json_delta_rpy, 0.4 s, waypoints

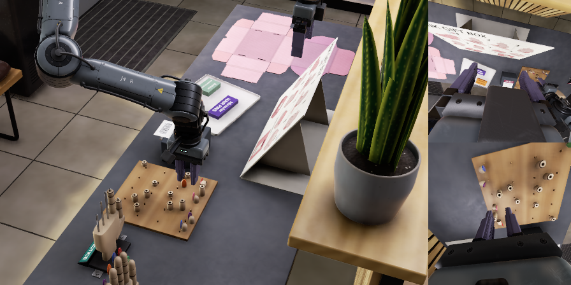R 385 -372 106, 0 1 -100, -100 0 0, 27. L 575 -54 376, 0 0 -100, 0 -100 0, 94. Base. Camera 821 -1441 1163, -25 73 -63, 94 35 3

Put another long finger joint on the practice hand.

{"right": {"position": {"x": 24.5, "y": 43.5, "z": -38.8}, "rotation": {"roll": 0.0, "pitch": -0.1, "yaw": -0.1}}, "left": {"position": {"x": 0.0, "y": 0.0, "z": 0.1}}, "base": {"forward": -0.1, "left": 0.0, "turn_left": 0.0}}
